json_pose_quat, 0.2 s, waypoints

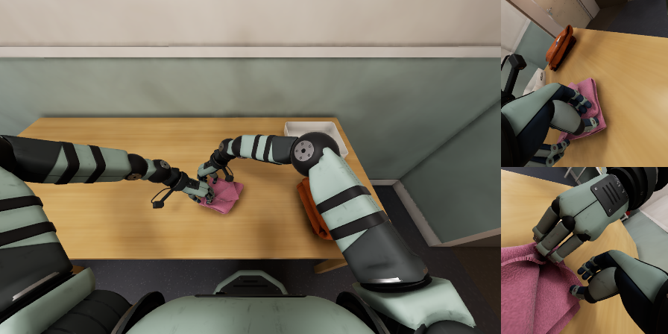R 498 168 42, 0 1 -100, -4 100 1, 22, tips 13 22 104, 18 57 105, 3 57 106, -10 57 102. L 414 179 43, 1 1 -100, -3 100 1, 19, tips 12 -23 104, 18 -56 105, 3 -55 104, -11 -56 102. Base. Head 0 52. Camera 130 2 617, 61 0 -79, 0 -100 0
{"right": {"position": [0.498, 0.168, 0.042], "rotation": [0.001, 0.021, -1.000, -0.003], "gripper": 0.022, "thumb": [0.013, 0.022, 0.104], "index": [0.018, 0.057, 0.105], "middle": [0.003, 0.057, 0.106], "ring": [-0.010, 0.057, 0.102]}, "left": {"position": [0.414, 0.179, 0.043], "rotation": [0.003, -0.015, 1.000, 0.004], "gripper": 0.019, "thumb": [0.012, -0.023, 0.104], "index": [0.018, -0.056, 0.105], "middle": [0.003, -0.055, 0.104], "ring": [-0.011, -0.056, 0.102]}, "base": [0.000, 0.000, 0.000], "head": [0.000, 0.908]}

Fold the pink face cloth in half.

{"right": {"position": [0.499, 0.167, 0.049], "rotation": [0.000, 0.021, -1.000, -0.001], "thumb": [0.013, 0.021, 0.105]}, "left": {"position": [0.415, 0.187, 0.050], "rotation": [0.001, -0.020, 1.000, -0.002], "middle": [0.003, -0.054, 0.105]}, "base": [0.000, 0.001, 0.000]}
